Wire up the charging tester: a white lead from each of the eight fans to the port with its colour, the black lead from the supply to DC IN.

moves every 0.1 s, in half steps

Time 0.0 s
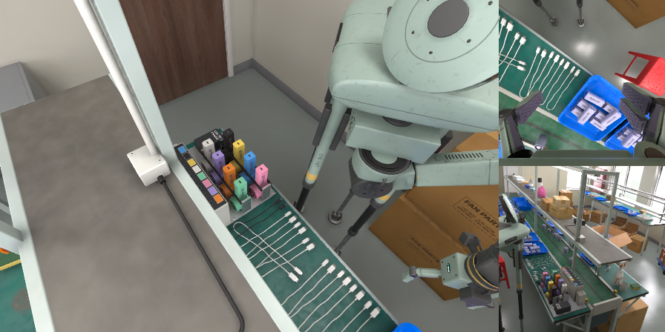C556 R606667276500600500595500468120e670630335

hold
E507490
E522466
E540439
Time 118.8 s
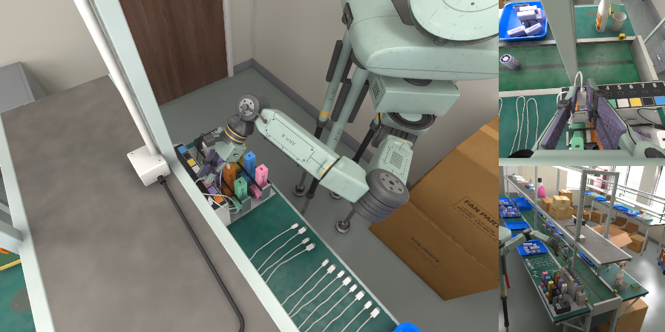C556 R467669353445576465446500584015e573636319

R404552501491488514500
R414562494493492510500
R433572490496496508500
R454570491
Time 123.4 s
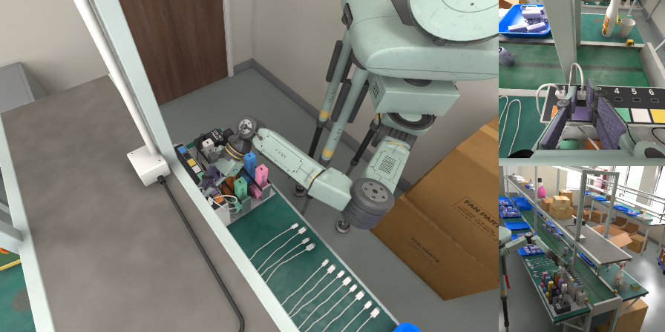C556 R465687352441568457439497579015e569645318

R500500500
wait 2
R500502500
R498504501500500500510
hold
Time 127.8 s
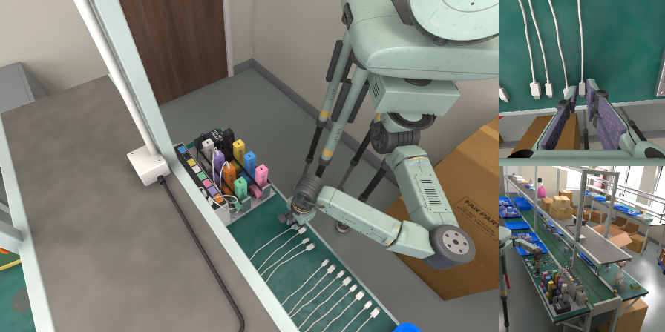C556 R541729340500600500450500587016e623670300

R488528494
R493524498
R497518500
R500512500
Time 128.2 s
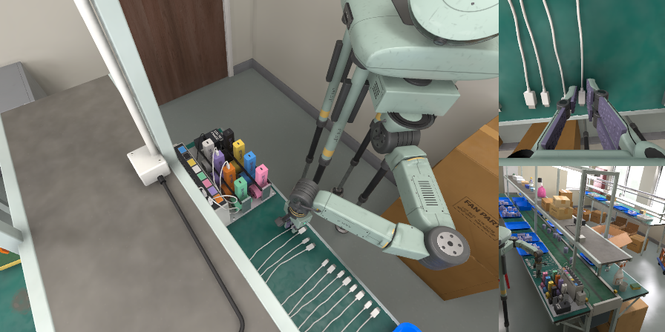C556 R540734340500600500451500587016e621672300

hold
hold
R500500500500500500492
R500500500500500500492
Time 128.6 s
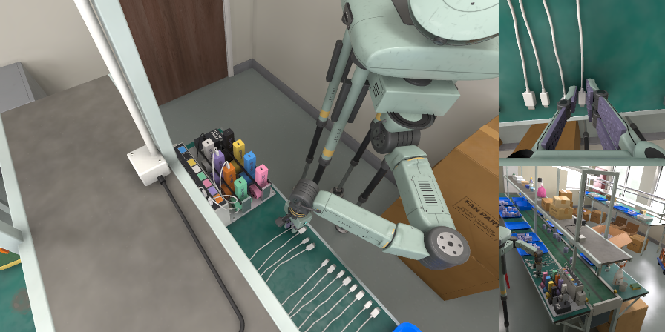C556 R540734340500600500451500587013e622672300

R500500500500500500485
hold
hold
hold
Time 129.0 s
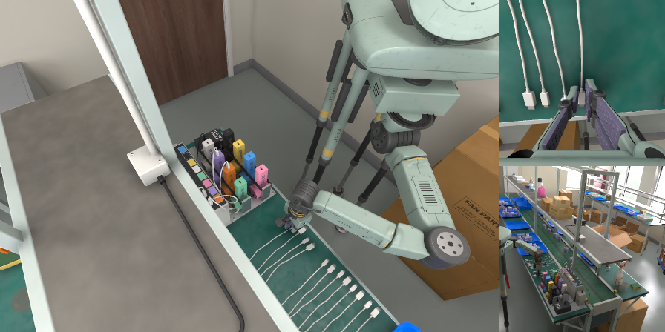C556 R540734340500600500451500587011e622672300

hold
hold
R496456498498500504500
R492410496494500509500
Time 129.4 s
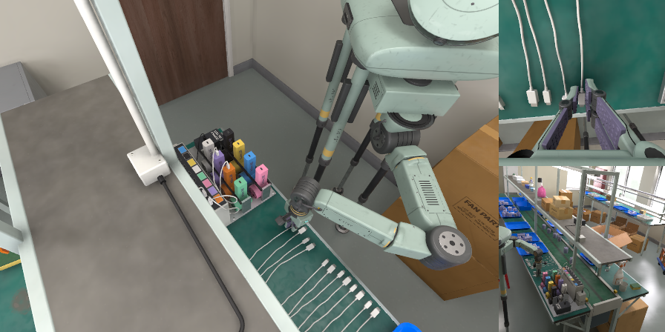C556 R540728339498600499451500587011e622671300

R489384491491498514500
R486388491490498517500e508450501
R481388487490496520500e507454502
R475388486488496521500
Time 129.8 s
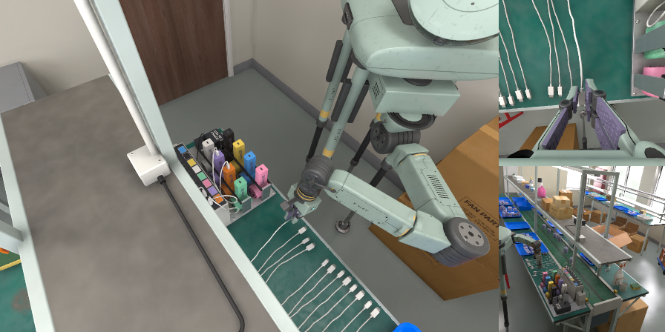C556 R536705337485599492449500586011e624660300

R473388483487496519500
R471390484487496519500
R470392490487496522500
R469394498487496522500e493454508
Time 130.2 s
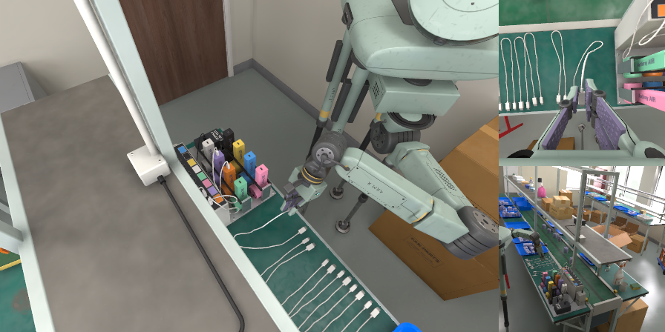C556 R531682335471594482446500584011e624649301

R465398513487496522500e478450511
R461412531485498521500e465448513
R459432555485498521500
R457454574487496522500
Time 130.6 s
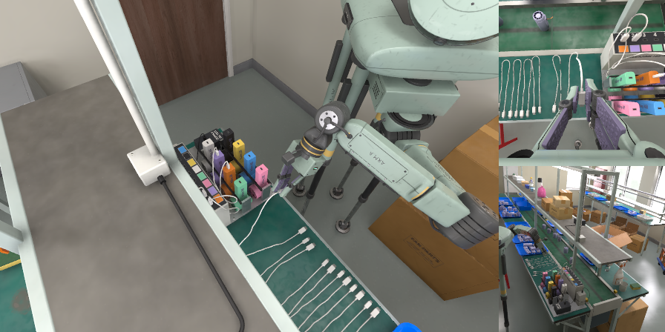C556 R523666343459587472445500583011e617638304

R459480590487496522500
R458502598485496521500e417452529
R457524594487498519500e395486525
R452540587489498518500e388498530
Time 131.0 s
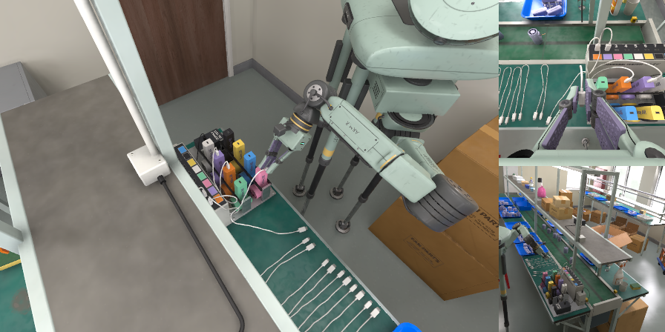C556 R514667362448576463442500582011e600629310

R452558570492498516500e402498532
R456568552494498512500e419498532
R463578534496500508500e437512522
R474578519
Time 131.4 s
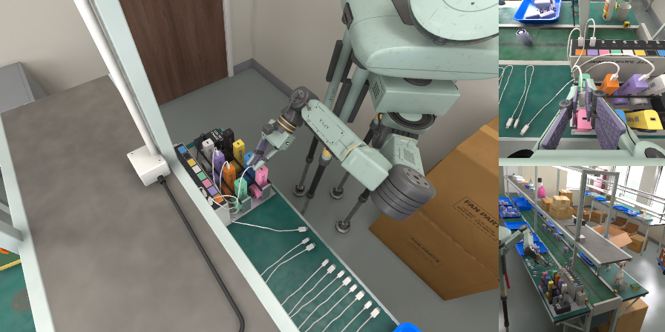C556 R505681372442570458441500581011e582629317

R486550508
R497520502
hold
hold
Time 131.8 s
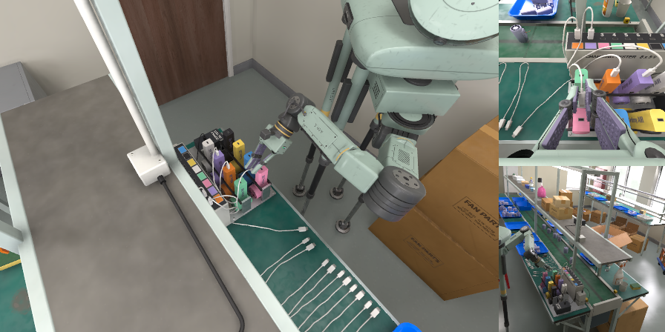C556 R504686373442570459441500581011e579631317

R500512500
R501524502
R509518506
R515500511
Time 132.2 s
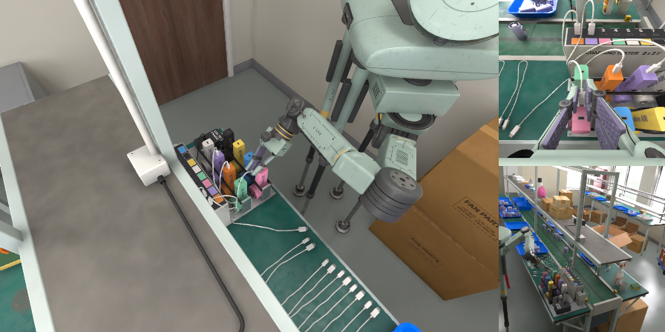C556 R505689373442570458441499581011e578632317

R521490515
R526490518
R522486516
R518482511
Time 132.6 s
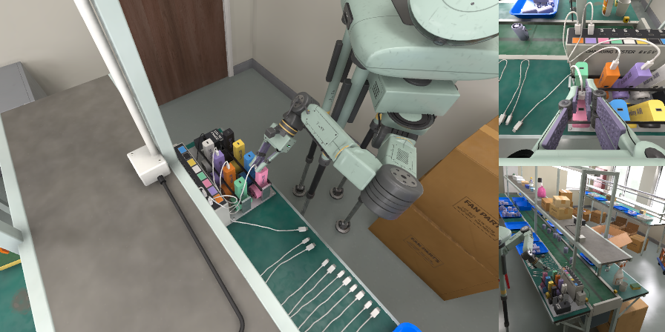C556 R508686376442570458441499581011e577631318

R515480511499500498500
R515488511498500501500
R513498511
R513504508
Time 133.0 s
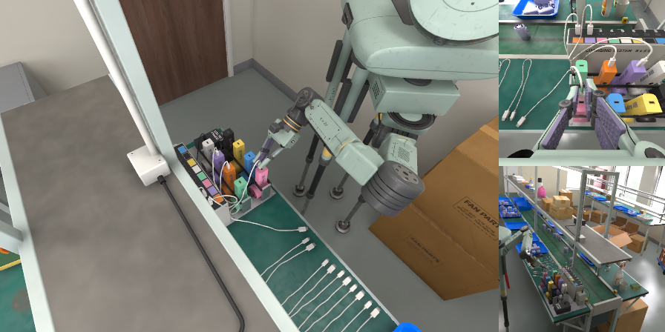C556 R511684378442570458441500581011e577629319

hold
hold
R500500500
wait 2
R501504502502498503500
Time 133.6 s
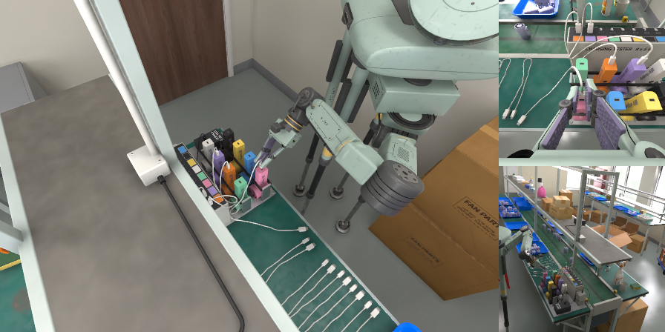C556 R512685378442570458441500581011e577629319

R504510502505498504500
R504512502
R502512499
R500512500
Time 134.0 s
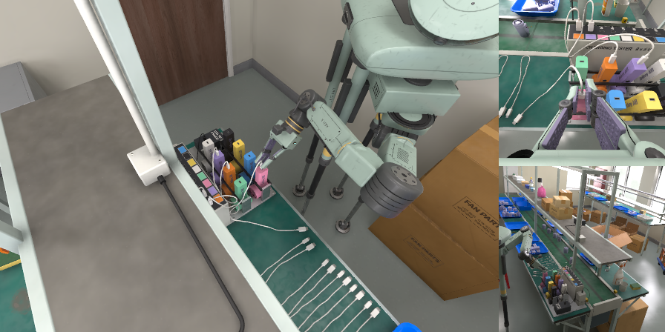C556 R512686378441569459441497580011e577630319

R500512500
R500512500
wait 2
R500514500
R500516500
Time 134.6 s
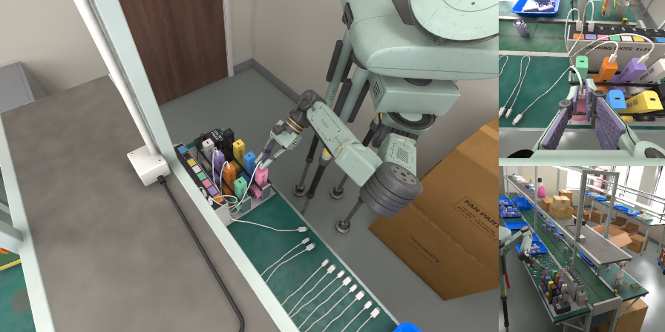C556 R513687378440569458440497580011e577630319

hold
hold
hold
hold
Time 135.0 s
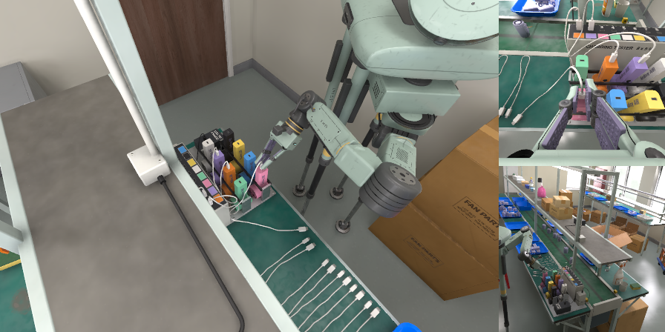C556 R513687378440569458441497580011e576630319

R500518500
R500522500
R500528500
R500532500
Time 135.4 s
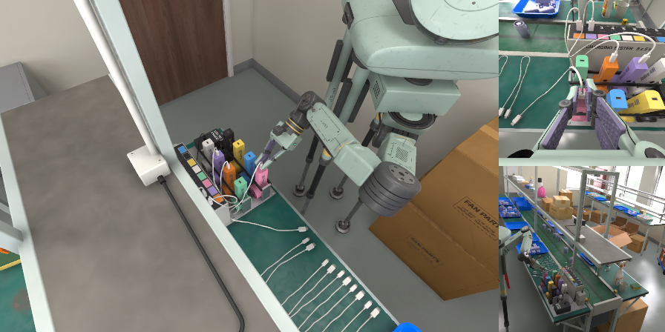C556 R513688378439567458440497580011e576630319

R500534500
hold
hold
R499514498
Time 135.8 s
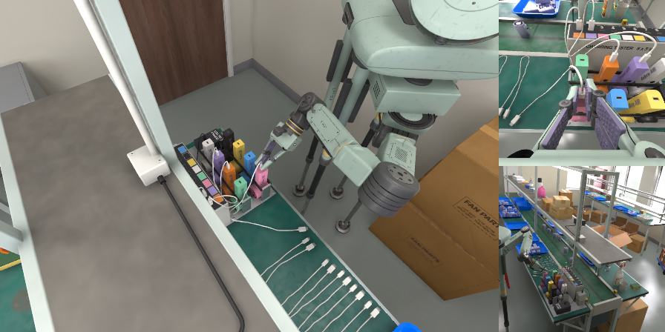C556 R513689378439567458440497580011e575631319

R500502500
R500498500504500495500
hold
hold
R500500500
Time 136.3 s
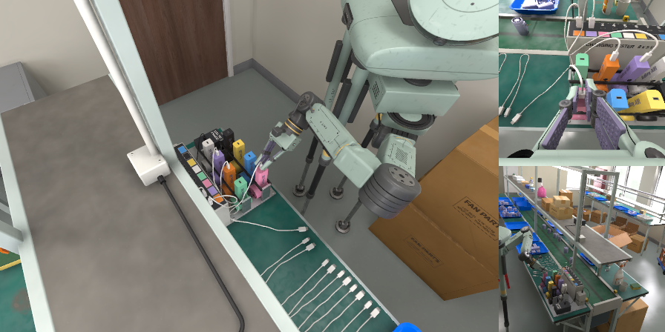C556 R512688378441570459440497580011e576631319

R498502501500500500510
R498504501
hold
hold
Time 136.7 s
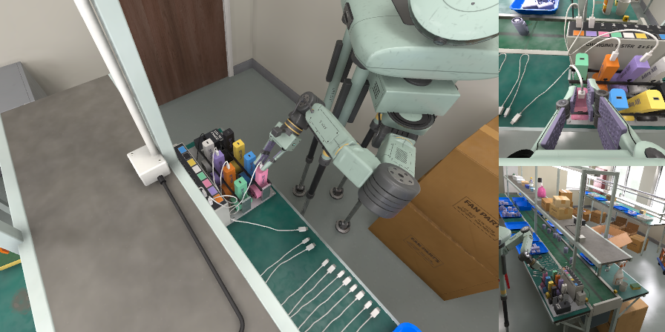C556 R512689378441569459440497580020e576631319

hold
hold
R510490507
R521476515
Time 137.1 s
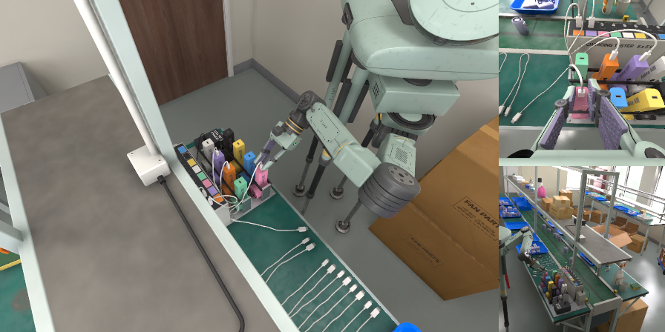C556 R514687379441570459440497580021e576631319

R530458518502502499500
R533448515504504495500
R538436504506506491500
R538430492508510487500
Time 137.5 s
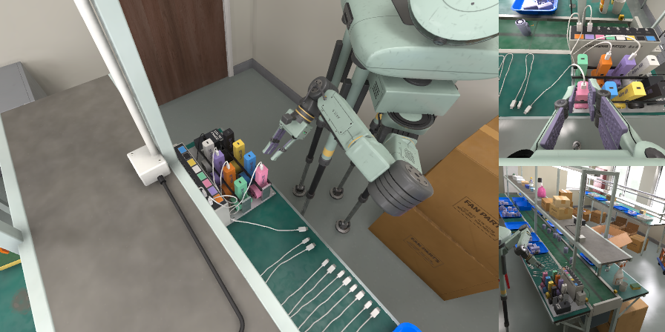C556 R521676382443573463443497582021e580627318

R543436471510514483500e569528455
R548452450512516479500e577552446
R552482432512518476500e602556443
R553512427511518475500e615552453
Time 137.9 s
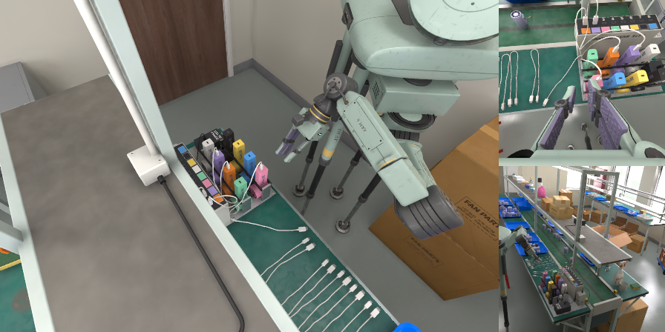C556 R531668371451584476453497588021e597635308

R553540427509518476500e623552462
R548560430509518476500e614556473
R545576433508518474500e595568480
R542582439508518474500
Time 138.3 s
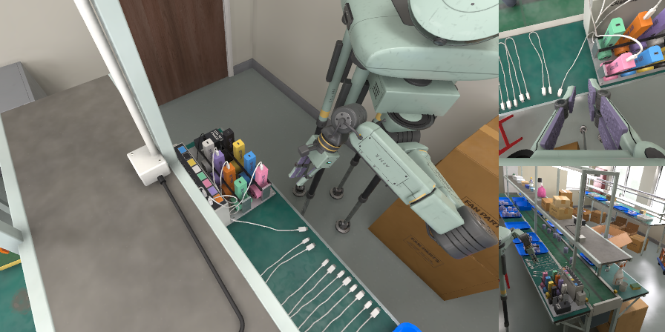C556 R541681357464593488465499594021e620648301

R540584443508518474500
R539588444507518472500
R535590447504516472500
R532590452504516472500e542520504
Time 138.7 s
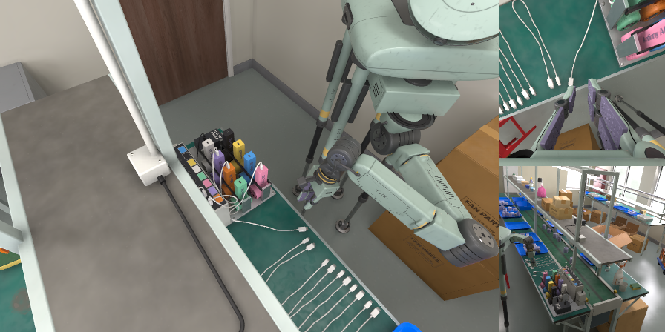C556 R549700346482598497477499597021e632663301

R529592459504516475500e534508505
R526592464502516476500
R517588475501514482500
R510578483501510484500
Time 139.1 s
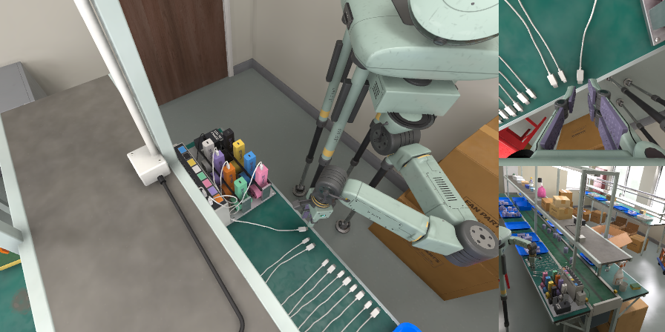C556 R553719339497600500488499599021e636667301

R506548491
R503518498
R500500500
hold
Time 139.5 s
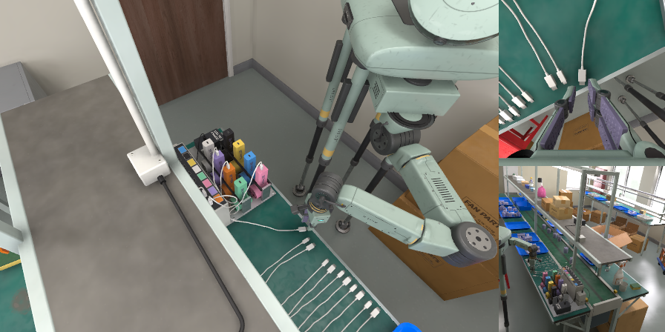C556 R554723338500600500489500599021e636669301

hold
hold
R482516499
R463532497
R462540498
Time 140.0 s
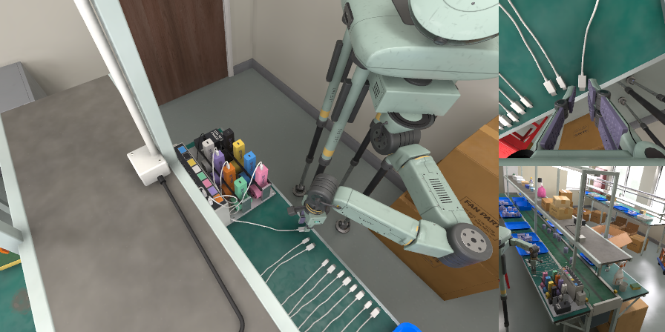C556 R550726338500600500489500599021e632670301

R473536497
R487528499
R493522500
R498518501
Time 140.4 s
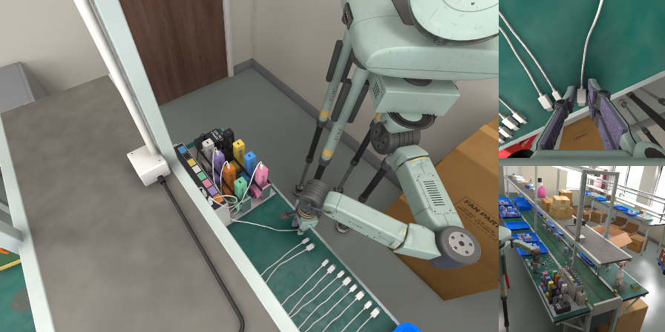C556 R546732338500600500489500599021e629673300

R500512500
hold
hold
R500500500500500500479
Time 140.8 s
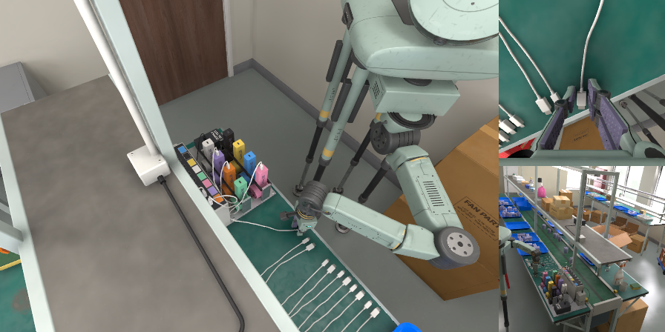C556 R546734338499600500489500599021e629674300

hold
hold
hold
hold
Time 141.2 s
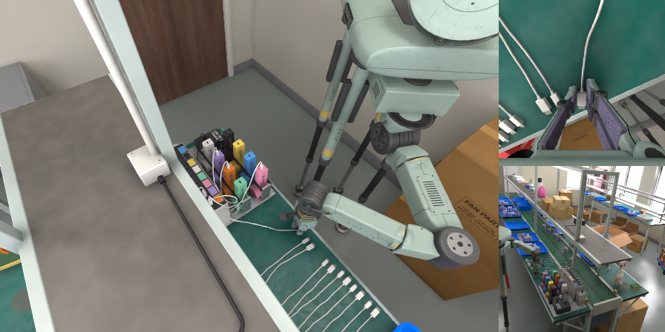C556 R546734338500600500489500599015e629674300

hold
hold
hold
R496456498500498503500e502486499
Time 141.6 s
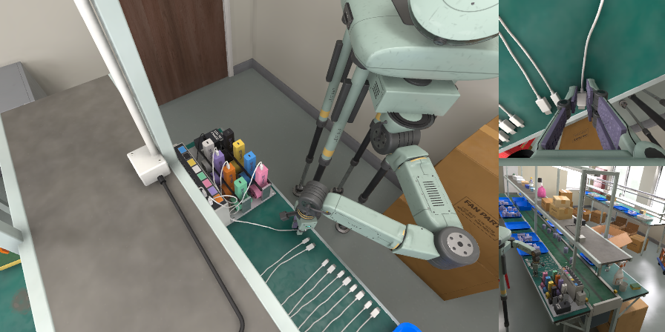C556 R546734338500600500489500599015e629674300

R489412495498496507500e502468499
R481388491498494511500
R475392489498490514500
R468394486497488517500
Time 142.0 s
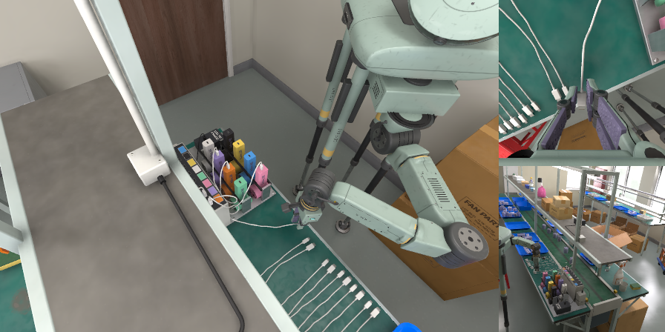C556 R543714336492600498484500599015e629666300

R462394486497488517500
R458394484497488517500
R458398484496488518500
R455398486494488519500e480458503
